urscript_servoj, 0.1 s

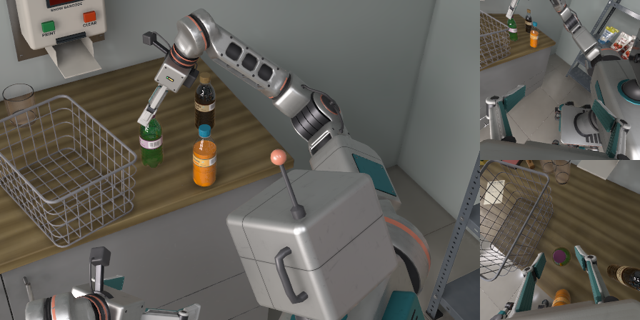R joints 129 51 -66 72 -139 123 -33, 761 -450 171, 44 9 -89, 21 -98 0, 70. L joints 106 34 -28 117 -93 109 -30, 436 79 245, -13 -80 -58, -99 7 14, 144. Torso joints 122. Camera 14 744 1243, 29 -69 -66, -91 -42 4
servoj([2.2480, 0.8868, -1.1557, 1.2651, -2.4313, 2.1381, -0.5803]) # right
rq_move(131) # right
servoj([1.8551, 0.5861, -0.4828, 2.0362, -1.6204, 1.8986, -0.5165]) # left
rq_move(0) # left
set_torso([0.122])

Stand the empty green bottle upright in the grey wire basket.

rq_move(202) # right
